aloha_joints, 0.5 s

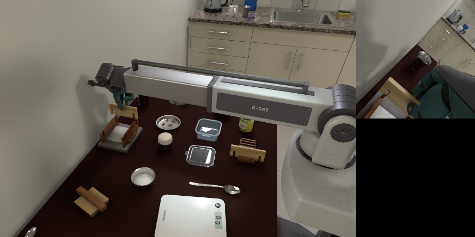R joints 0 87 283 -34 -84 85, 838 -97 136, -1 5 -100, 12 -99 -5, 4, tips 14 37 122, 23 56 121, 5 55 123, -8 29 64, -17 31 56. Torso joints 625. Base. Camera 225 696 768, 32 -75 -58, -92 -40 0
[-0.001, 1.527, 0.283, -0.596, -1.472, 1.489, 0.04, 0.014, 0.037, 0.122, 0.023, 0.056, 0.121, 0.005, 0.055, 0.123, -0.008, 0.029, 0.064, -0.017, 0.031, 0.056, 0.625, 0.000, 0.000, 0.000]

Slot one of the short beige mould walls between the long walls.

[-0.011, 1.507, 0.274, -0.633, -1.425, 1.491, 0.00, 0.014, 0.048, 0.118, 0.023, 0.053, 0.121, 0.005, 0.047, 0.120, -0.008, 0.029, 0.062, -0.016, 0.030, 0.058, 0.625, 0.000, 0.000, 0.000]
